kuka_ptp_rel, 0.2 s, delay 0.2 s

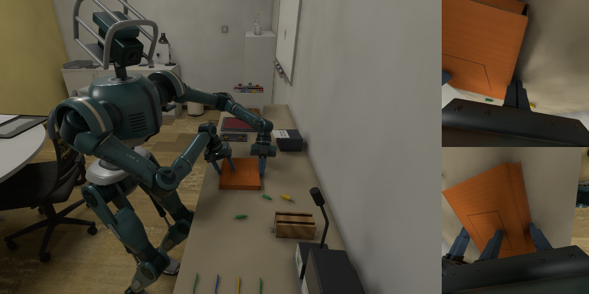R joints 52 -10 -80 90 -148 94 158, 360 178 807, 31 19 -93, -88 -32 -36, 56. L joints 51 56 -62 88 -82 61 131, 505 235 799, 15 -56 -81, 93 36 -7, 1. Torso joints 347. Base. Camera 762 -697 1435, -39 79 -47, 90 43 -2

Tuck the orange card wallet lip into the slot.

R: PTP_REL {A1 0.14, A2 -0.07, A3 0.13, A4 -0.41, A5 0.10, A6 -0.22, A7 -0.26}
R: GRIP(53.8)
L: PTP_REL {A1 -0.12, A2 0.21, A3 0.01, A4 0.34, A5 -0.02, A6 -0.11, A7 0.12}
L: GRIP(6.7)
